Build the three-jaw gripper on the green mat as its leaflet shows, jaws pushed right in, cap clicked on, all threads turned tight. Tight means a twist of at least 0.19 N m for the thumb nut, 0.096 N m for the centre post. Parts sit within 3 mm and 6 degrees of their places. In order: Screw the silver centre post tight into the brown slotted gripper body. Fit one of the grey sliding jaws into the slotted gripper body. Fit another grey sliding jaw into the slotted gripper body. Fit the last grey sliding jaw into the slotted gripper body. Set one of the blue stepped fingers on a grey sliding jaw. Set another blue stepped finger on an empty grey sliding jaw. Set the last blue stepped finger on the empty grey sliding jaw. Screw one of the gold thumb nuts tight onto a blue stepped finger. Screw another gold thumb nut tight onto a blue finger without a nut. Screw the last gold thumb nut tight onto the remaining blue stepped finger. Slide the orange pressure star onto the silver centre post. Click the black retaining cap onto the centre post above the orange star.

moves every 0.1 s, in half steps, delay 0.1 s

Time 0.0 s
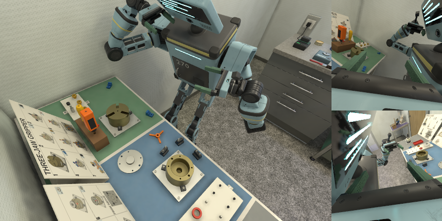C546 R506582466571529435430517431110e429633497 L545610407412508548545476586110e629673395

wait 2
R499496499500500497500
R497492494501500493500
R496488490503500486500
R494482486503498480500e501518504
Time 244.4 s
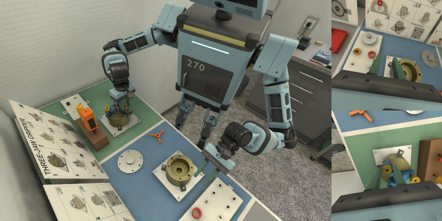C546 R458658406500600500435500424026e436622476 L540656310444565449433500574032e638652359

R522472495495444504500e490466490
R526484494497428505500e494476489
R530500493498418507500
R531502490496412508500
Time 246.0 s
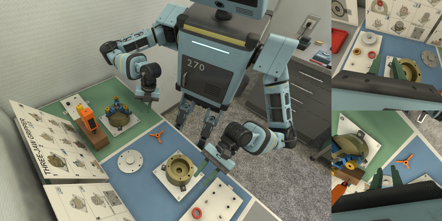C546 R483659399485598484598517513024e436616461 L540656310444565449433500574032e638652359

R532514492508414522500
R532514492508416522500e508486465
R532516492509414524500e509484464
R532518492510414525500
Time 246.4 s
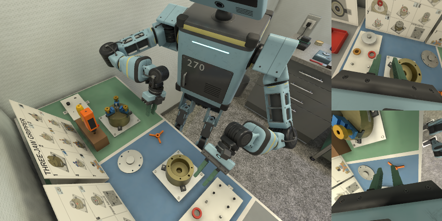C546 R491663397482596478560529574024e438614452 L540656310444565449433500574032e638652359

R532518492512416527500
R532520492512418527500
R532524492513416528500
R532526492514416530500
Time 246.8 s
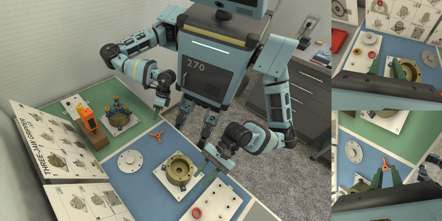C546 R497666395478594474507528596024e441613446 L540656310444565449433500574032e638652359

R532528492514418530500
R532534492513422528500
R530540493515426527500e528486456
R523540494512440524500
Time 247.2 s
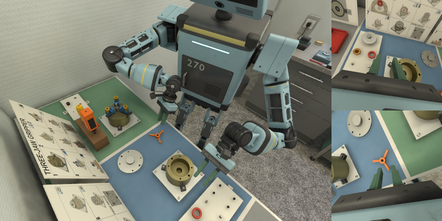C546 R504673393475592470446513583024e446611436 L540656310444565449433500574032e638652359

R516538494510456518500
R512532498506472511500e513514487
R506522501502486506500e506520498
R501512502500494503500e503514503
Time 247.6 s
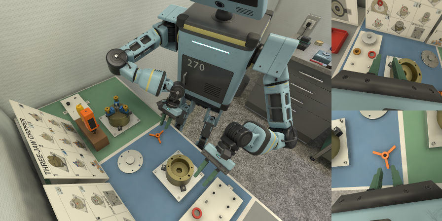C546 R507681392474591468424501565024e450610430 L540656310444565449433500574032e638652359

R500504500500498500500e500506503
hold
R500500500
hold
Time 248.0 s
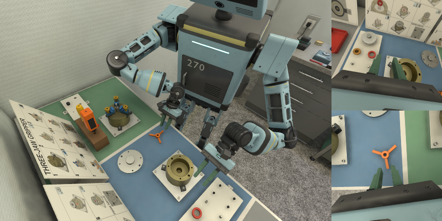C546 R507682392474591467423500563024e451612431 L540656310444565449433500574032e638652359

hold
hold
R495518494
R488534489501502502500
R488538489
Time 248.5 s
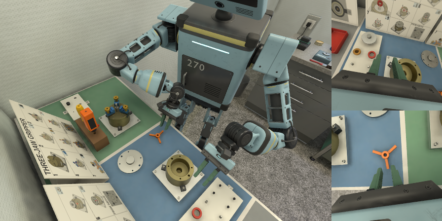C546 R507684392473591468423500564024e451614431 L540656310444565449433500574032e638652359

R494530492
R497518497
hold
hold
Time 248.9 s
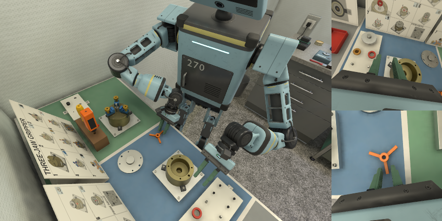C546 R505689390473591468423499564024e451616431 L540656310444565449433500574032e638652359

R500500500500500500476
R500500500
hold
hold
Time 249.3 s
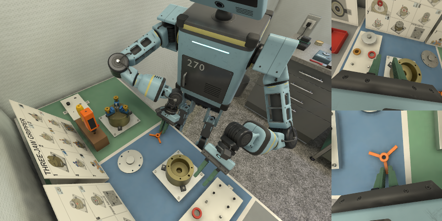C546 R505690390473591468423499564008e451616431 L540656310444565449433500574032e638652359

hold
hold
R498476501
R497450503
R487422506500502500500
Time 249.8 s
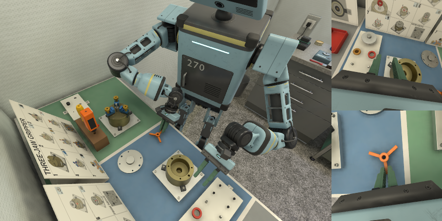C546 R505686390473591468423500564008e451615431 L540656310444565449433500574032e638652359

R478406511
R464398517500502500500
R450400521500504500500
R432408525500506500500
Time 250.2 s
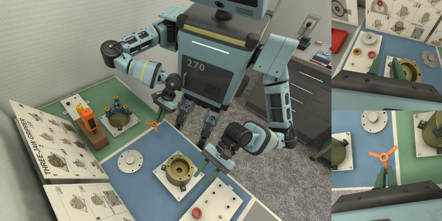C546 R499666393473591468424500565008e445603435 L540656310443565449433500574032e638652359

R418416526500506500500
R408432527500506500500
R399444529500508500500
R394462536500508500500
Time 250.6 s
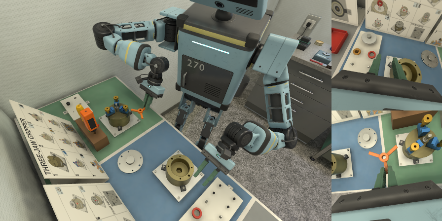C546 R481650399471591469427500568008e434591454 L540656310443565449433500574032e638652359

R392474542500508500500e480484633
R400494549500506500500e492496626
R410510551498506501500e502508615
R435526546500506503500
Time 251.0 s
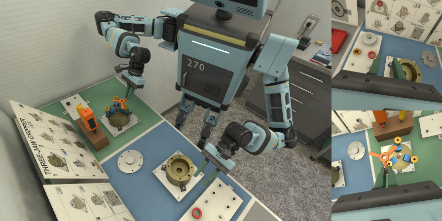C546 R460646408470591470430501572008e430587482 L540656310443565449433500574032e638651359

R457530536
R478528521
R492522512
R498512504
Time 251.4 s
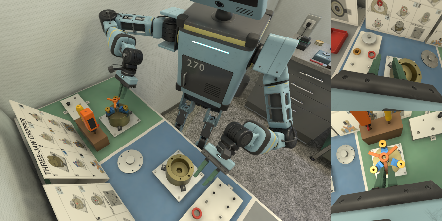C546 R452652415469590471432500573008e431591496 L540656310444565449433500574032e638652359

hold
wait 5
R502502499
R502506499502502499500
R503510497
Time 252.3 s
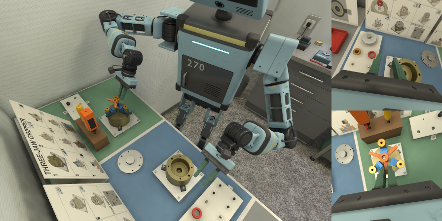C546 R452653415469590471432500573008e431591497 L540656310444565449433500574032e638652359

R503510497503502500500
R504510499
R503512500
R500512500
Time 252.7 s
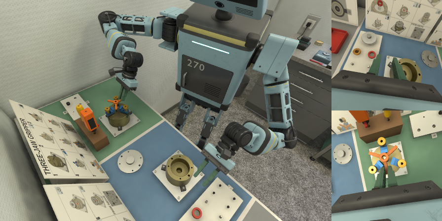C546 R452655415468591473433499574008e430592494 L540656310444565449433500574032e638652359

R498512501
R500512500
R501516502
R500512500
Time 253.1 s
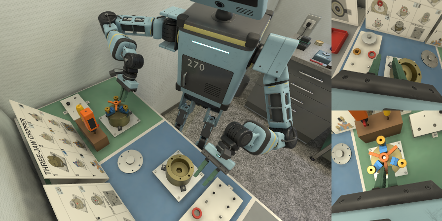C546 R452657415468591473433499574008e430593494 L540656310444565449433500574032e638652359

R500510500
R500510500
R500512500
R500512500
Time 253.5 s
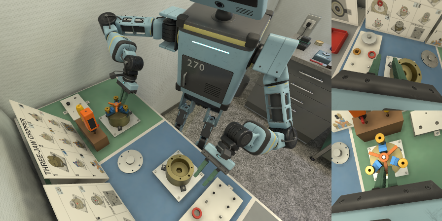C546 R452660415468591473433499574008e430594494 L540656310444565449433500574032e638652359

R500510500
R500510500
R501512502
R501512502
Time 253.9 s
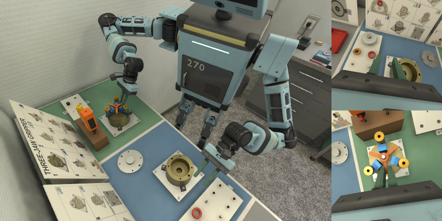C546 R452661415468591472433499574008e430594493 L540656310444565449433500574032e638652359

R501512502
R500500500502500499500
hold
hold
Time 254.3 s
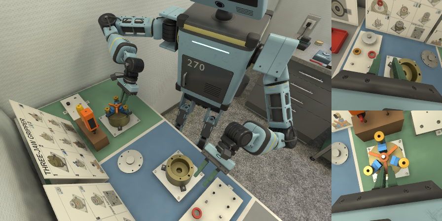C546 R452662415467590472433499575008e430595493 L540656310444565449433500574032e638652359

hold
hold
hold
R500500500502500499510
R501500502502500499507
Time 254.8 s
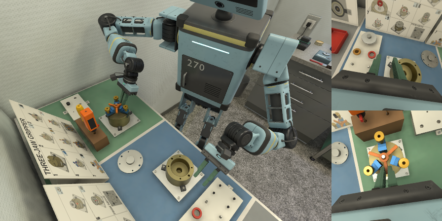C546 R452662415468591472433499574008e430595493 L540656310444565449433500574032e638652359

hold
R500500500
R499496498
R497480500
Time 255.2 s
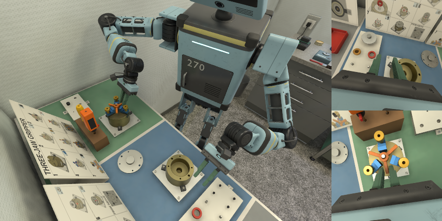C546 R452662415468591473433499574015e430595493 L540656310444565449433500574032e638652359

R488462502500504497500
R468456508500512497500
R442464514500520497514
R413480520502528496500
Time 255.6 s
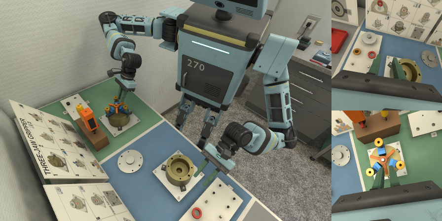C546 R449655416468591474436499577015e431592496 L540656310443565449433500574032e638652359

R393496524503536495500
R381510526503540497500
R380516527502542499500
R381520529502542499500
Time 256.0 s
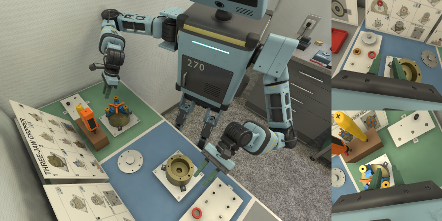C546 R428654420466593484457500590029e432592503 L540656310444565449433500574032e638652359

R379522530501542502500e499498496
R382526530501540502500e496498483
R382528527500540503500
R385536528501540504500
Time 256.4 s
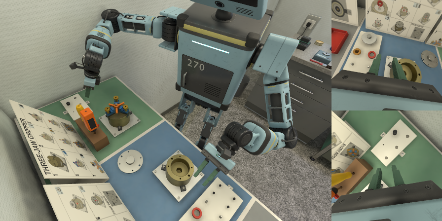C546 R402658426464593496487499599029e432592503 L540655310444564448433500574032e638651359

R387540526502540506500
R397546523501536507500
R409552521499532506500
R430550516499524506500
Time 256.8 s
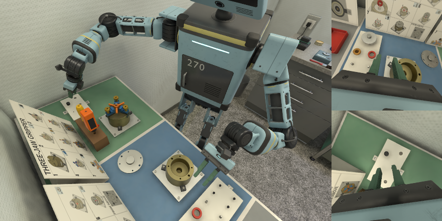C546 R378667432462592508516498599029e431595494 L540656310444565449433500574032e638651359

R452544511501516504500
R474534503501508504500
R487524500500504503500e499504483
hold
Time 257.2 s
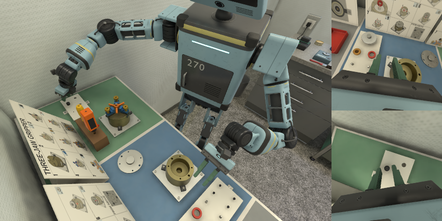C546 R367676434461591513529499596029e430600485 L540656310444565449433500574032e638651359

hold
hold
hold
hold
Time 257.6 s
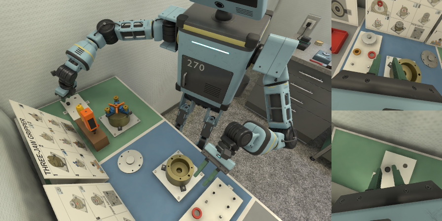C546 R366678434461591513530499595029e430599485 L540655310443564449433500574032e638652359

hold
R500502500
R500506500
R500510500
R497512500
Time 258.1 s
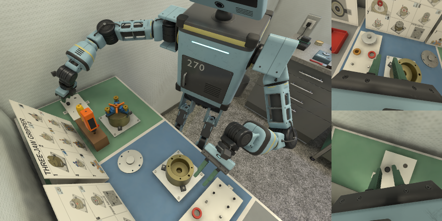C546 R366679434461591513530499595029e430599484 L540656310444565449433500574032e638652359

R497512500498500501500
R497510500
R498510501
R500512500
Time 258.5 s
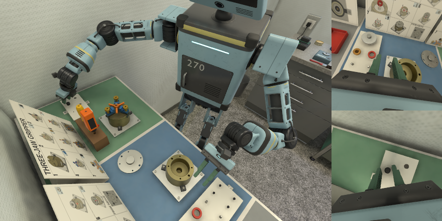C546 R366681434460591513530500595029e430601484 L540656310444565449433500574032e638652359

R499512498
R497512500
R496510501
R497510503
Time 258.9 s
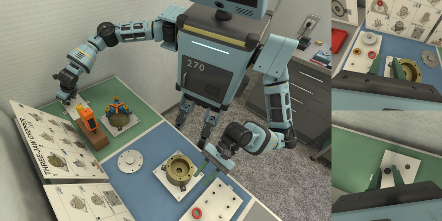C546 R365684434460591513530500595029e430602483 L540656310444565449433500574032e638652359

R498510501
R498508501
hold
hold
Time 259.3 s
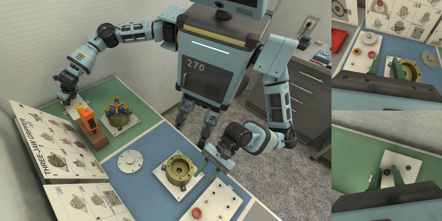C546 R365685435460591513530500595029e430603482 L540656310444565449433500574032e638652359

hold
R500500500500500500471
hold
hold
hold
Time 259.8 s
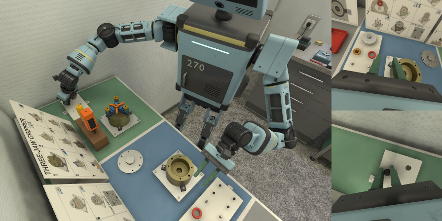C546 R365685435460591513530500595018e430603482 L540656310444565449433500574032e638652359

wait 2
R508488501500502500500
R518474503500506500500
R540470511498514501500
R565476516500520500500
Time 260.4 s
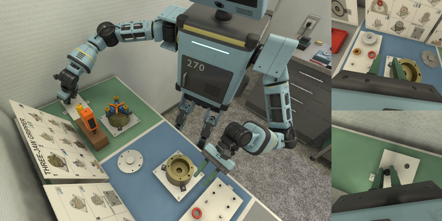C546 R367683435460591513532500595018e430601484 L540656310444565449433500574032e638652359

R588486521500526500500
R600496524500532500500
R607506526500534500500
R607512526500534497500
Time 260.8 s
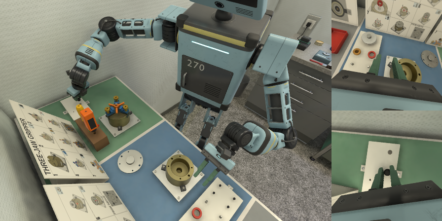C546 R387679440463590521551501586018e431599495 L540656310444565449433500574032e638652359

R601518525500532497500e503498513
R592520523500528497500
R575520518500524500500
R556524514502518499500
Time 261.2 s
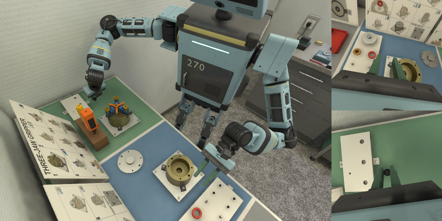C546 R405681444468591528567501574018e431598497 L540655310443564448433500574032e638651359

R534518506502510499500
R518514503499506498500
R508508501499502498500
hold
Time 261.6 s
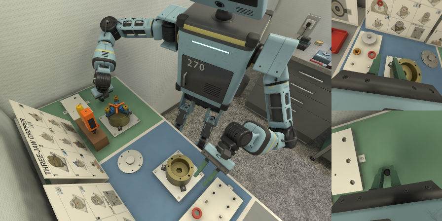C546 R414685446471590531574501567018e431600497 L540656310444565449433500574032e638651359

R500500500
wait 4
R500502500
R500508500
R500512500
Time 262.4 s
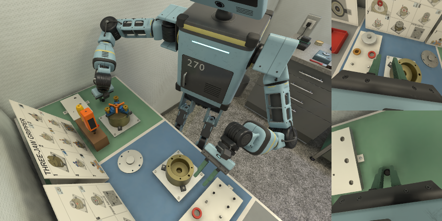C546 R414686446471591531574500567018e432600497 L540656310444565449433500574032e638651359

R500512500
R500510500
R501510502
R500510503
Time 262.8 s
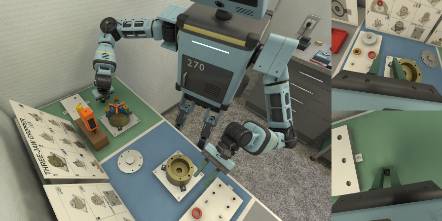C546 R414688446471591531574500568018e431601496 L540656310444565449433500574032e638651359

R500500500
hold
hold
hold
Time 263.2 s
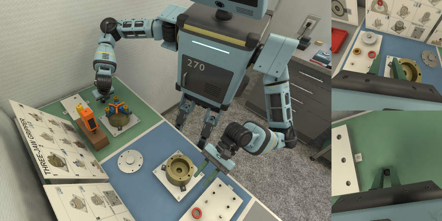C546 R414688446471591531574500568018e431601496 L540656310444565449433500574032e638652360

hold
hold
R498500501500500500515
hold
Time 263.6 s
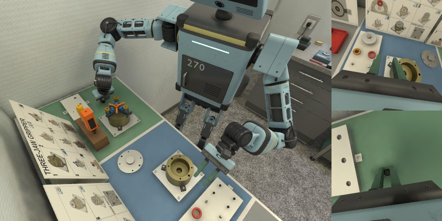C546 R414688446471591531574500567020e431601496 L540656310444565449433500574032e638651359

hold
hold
R502488499
R505464496
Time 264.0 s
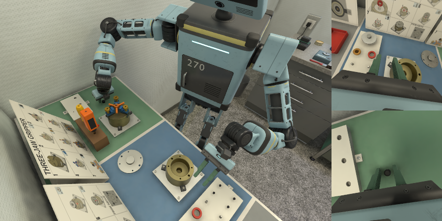C546 R414688447471591531574500567033e432601496 L540656310444565449433500574032e638651359

R506450492500500500503
R510456490
R510476490502500499500
R506504492
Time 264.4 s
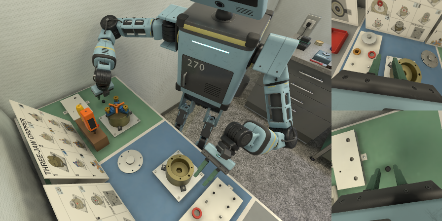C546 R415679445471591531574501568036e432599498 L540656310444565449433500574032e638651359

R502518496
hold
R500504500
hold
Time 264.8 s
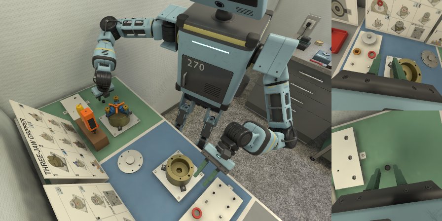C546 R416681444472591531574500568036e431599497 L540656310444565449433500574032e638651359

hold
hold
R498518504
R495536507
R495540507
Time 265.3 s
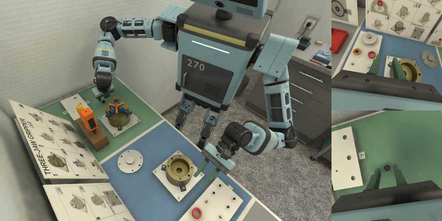C546 R416684445472591531574500568036e431600496 L540656310444565449433500574032e638651359

R494528505498500501500
R498516504
hold
R500500500
